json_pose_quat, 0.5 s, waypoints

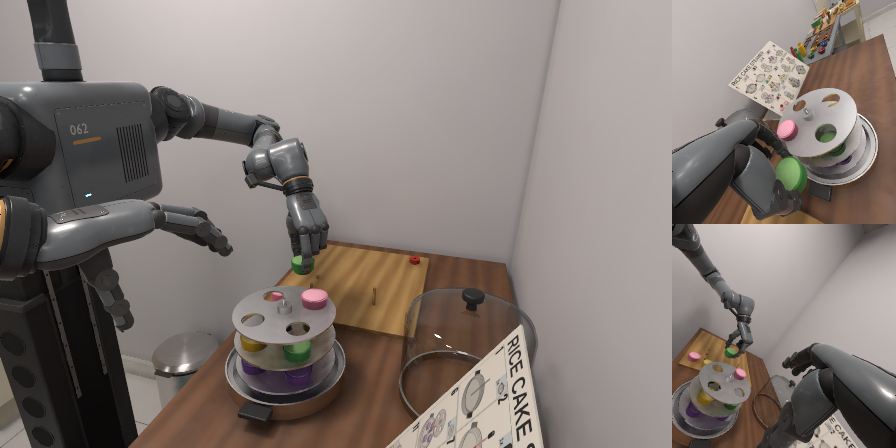R 435 -289 332, 25 44 -86, 44 75 50, 96, tips 17 -13 122, 29 106 123, 6 107 125, -18 107 121. L 470 85 183, 1 0 -100, -67 74 -1, 27, tips 17 -15 123, 26 -73 125, 6 -44 64, -13 -42 57. Base. Camera 705 -627 544, -22 91 -35, 97 24 1
{"right": {"position": [0.435, -0.289, 0.332], "rotation": [0.067, 0.252, 0.932, 0.252], "gripper": 0.096, "thumb": [0.017, -0.013, 0.122], "index": [0.029, 0.106, 0.123], "middle": [0.006, 0.107, 0.125], "ring": [-0.018, 0.107, 0.121]}, "left": {"position": [0.470, 0.085, 0.183], "rotation": [0.002, -0.359, 0.933, -0.003], "gripper": 0.027, "thumb": [0.017, -0.015, 0.123], "index": [0.026, -0.073, 0.125], "middle": [0.006, -0.044, 0.064], "ring": [-0.013, -0.042, 0.057]}, "base": [0.000, 0.000, 0.000]}

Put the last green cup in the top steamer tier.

{"right": {"position": [0.435, -0.290, 0.332], "rotation": [0.067, 0.252, 0.932, 0.253]}, "left": {"position": [0.442, -0.069, 0.215], "rotation": [0.004, -0.526, 0.850, -0.004], "gripper": 0.012, "thumb": [0.019, -0.026, 0.122], "index": [0.025, -0.062, 0.122], "ring": [-0.013, -0.041, 0.057]}}
